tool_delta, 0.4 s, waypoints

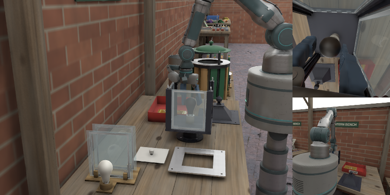R 191 498 1560, 0 100 -1, -88 0 47, 66. Base. Camera 684, 0 29 96, 100 1 0

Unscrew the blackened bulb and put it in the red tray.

R481490500499500590486 B500500500
